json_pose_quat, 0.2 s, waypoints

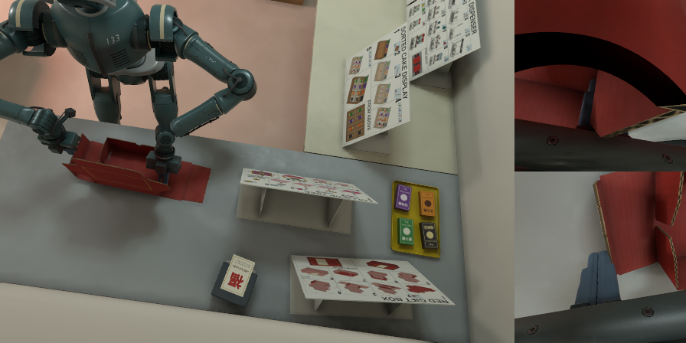R 403 -111 93, 1 0 -100, 19 98 0, 0. L 496 196 20, 55 -11 -83, 20 98 0, 2. Base. Camera 927 427 1313, -35 8 -93, 2 100 8
{"right": {"position": [0.403, -0.111, 0.093], "rotation": [0.003, 0.096, 0.995, -0.001], "gripper": 0.000}, "left": {"position": [0.496, 0.196, 0.020], "rotation": [0.293, 0.096, 0.951, -0.029], "gripper": 0.002}, "base": [0.000, 0.000, 0.000]}

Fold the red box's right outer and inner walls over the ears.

{"right": {"position": [0.411, -0.091, 0.105], "rotation": [0.031, 0.096, 0.994, 0.049], "gripper": 0.030}, "left": {"position": [0.495, 0.197, 0.013], "rotation": [0.295, 0.099, 0.950, -0.032], "gripper": 0.000}}
